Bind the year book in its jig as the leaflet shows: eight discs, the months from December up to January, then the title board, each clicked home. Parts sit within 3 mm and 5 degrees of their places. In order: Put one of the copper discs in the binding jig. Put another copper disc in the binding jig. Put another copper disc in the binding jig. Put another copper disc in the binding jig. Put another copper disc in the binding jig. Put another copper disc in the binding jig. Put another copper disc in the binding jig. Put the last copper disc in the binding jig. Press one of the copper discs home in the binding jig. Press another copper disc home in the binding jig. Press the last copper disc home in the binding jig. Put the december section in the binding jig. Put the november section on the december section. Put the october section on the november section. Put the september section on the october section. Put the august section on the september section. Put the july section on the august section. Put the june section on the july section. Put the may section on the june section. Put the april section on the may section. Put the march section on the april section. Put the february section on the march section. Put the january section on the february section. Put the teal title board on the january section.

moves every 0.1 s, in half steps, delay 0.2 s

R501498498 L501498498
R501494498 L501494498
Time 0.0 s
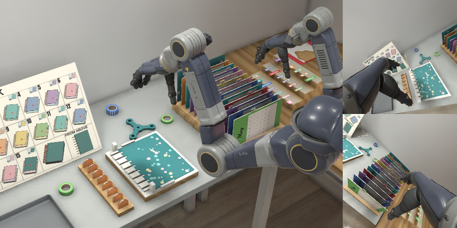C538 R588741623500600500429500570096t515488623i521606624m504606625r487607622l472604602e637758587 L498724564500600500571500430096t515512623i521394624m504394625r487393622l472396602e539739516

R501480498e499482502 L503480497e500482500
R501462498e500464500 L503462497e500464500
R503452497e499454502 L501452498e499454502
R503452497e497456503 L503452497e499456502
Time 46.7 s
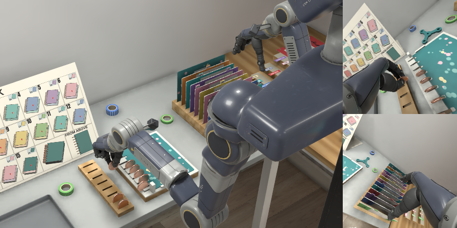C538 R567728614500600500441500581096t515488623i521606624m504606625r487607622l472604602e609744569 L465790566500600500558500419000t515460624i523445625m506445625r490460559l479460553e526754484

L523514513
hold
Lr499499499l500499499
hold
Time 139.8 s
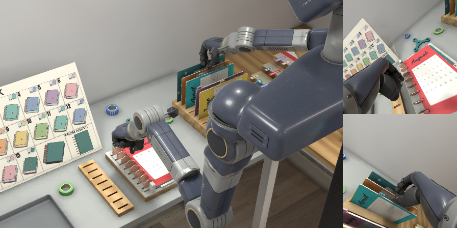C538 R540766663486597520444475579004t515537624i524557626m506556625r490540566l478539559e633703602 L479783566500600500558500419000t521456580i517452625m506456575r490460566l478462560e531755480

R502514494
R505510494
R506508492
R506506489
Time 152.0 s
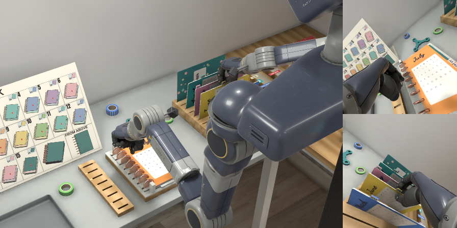C538 R555772642489598515443481580003t515538624i524556625m506556625r490540566l478539559e649699600 L479783566500600500558500418000t521456580i518453624m506456575r490460566l478462560e530755481

Rt500503500i499495500m500496500
hold
Rt500503501i500495500m500496501
Rt501502499i500498499m500499499
Rt502510496i499495498m499497498r500500498l501500499
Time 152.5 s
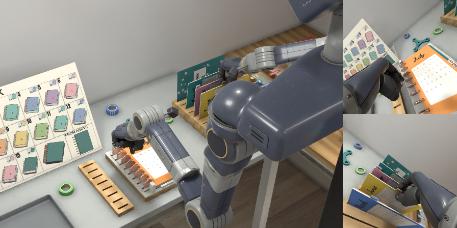C538 R555772642489598516443481580000t514539625i524553626m506554626r490540566l478539559e649699600 L479783566500600500558500418000t521456580i518453624m506456575r490460566l478462560e530755481

Rt502518492i497492496m499493495r500500497l501500497
R500492500494500498500t502519492i497491496m499492496
R499480502483500489500i497490496r500500497l501500497
R496464502480500484500r500500497
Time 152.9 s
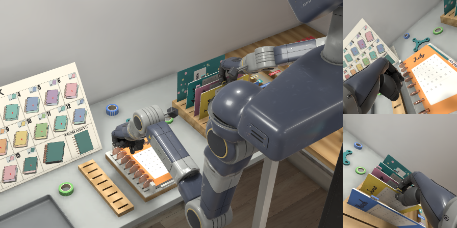C538 R555772642490599514443483580000t515541623i523553625m506553624r490540563l479539557e648697600 L479783566500600500558500418000t521456580i518453624m506456575r490460566l478462560e530755481

R496448502483500486500l501501498e466418516
R497430497488500493500r500500497l500500498e481426508 Le497498500
R495406493e496432499
R493390489498500499500r500501497l500500498e502436494
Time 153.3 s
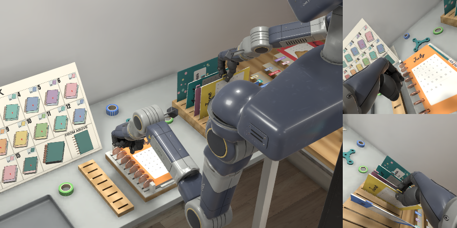C538 R555761643499600501442499581000t514541623i523552625m505553624r490540560l479540554e642680604 L478783566500600500558500418000t521456580i518453624m506456575r490460566l478462560e530755480

R495388491e502438491
R489396486497502497500e501458493
R479410478493508496500r500501498l500501499e487484500
R468436466485518493500e464506509
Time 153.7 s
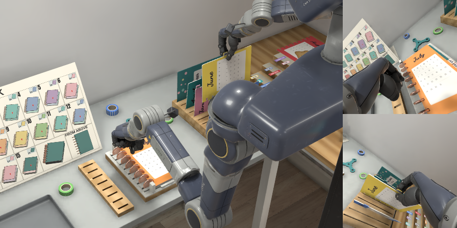C538 R553737641500600500443500582000t514541623i523552625m505553625r490541558l479540552e643667602 L479783566500600500558500418000t521456580i518453624m506456575r490460566l478462560e530755480

R457470455476532491500e431508516
R449494446470540489500r499502499l500501499e409502514
R446504443470542486500e401500507
R447512441469542488500e406506501
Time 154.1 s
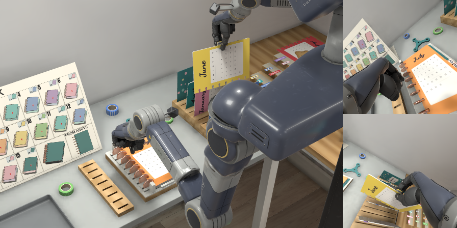C538 R544729631504598482462518591000t514541623i523552625m505553625r490542556l478541551e631667604 L479783566500600500558500418000t521456580i518453624m506456575r490460566l478462560e530755480

R450518441468542492500e419518498
R454528442467540496500e430528497
R457536445469540500500
R459544446467542502500
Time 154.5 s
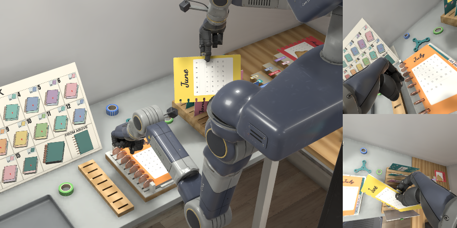C538 R532733617500590457494543590000t514541623i523552625m505553625r490543556l478542551e613670604 L478783566500600500558500418000t521456580i518453624m506456575r490460566l478462560e530755480

R457548445466542503500
R459554446468540505500
R465556448468540508500e483548496
R471558453468542510500t501517493i499491496e497552497 Le500500503
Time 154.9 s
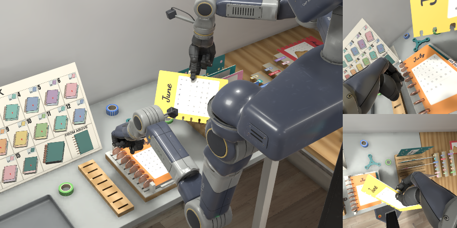C538 R522744605481577439519564574000t514541623i523552625m505553625r490543556l478542551e604681603 L479783566500600500558500418000t521456580i518453624m506456575r490460566l478462560e530755480

R474560459472542516500
R479566462474542520500
R483570463474540520500
R483570463475540521500e533576488
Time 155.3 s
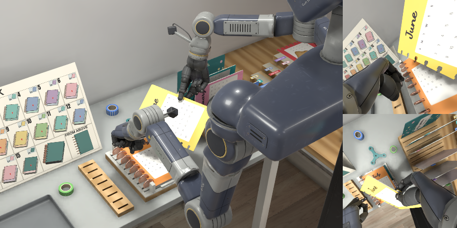C538 R514758595453558434532581549000t514541623i524552625m506553625r490543556l478542551e607695603 L479783566500600500558500418000t521456580i518453624m506456575r490460566l478462560e531755480

R483570463475540521500e534572484
R487566471479534516500
R492558481488522511500
R498542490495512506500
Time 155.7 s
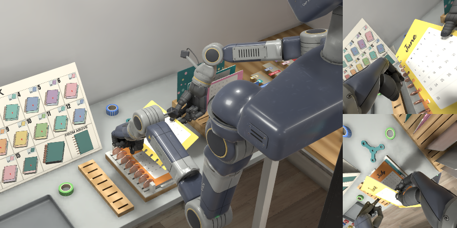C538 R509772588427537442529593523000t514541623i524552625m506553625r490543556l478542551e614711599 L479783566500600500558500418000t521456580i518453624m506456575r490460566l478462560e531755480

R500518497
hold
hold
hold
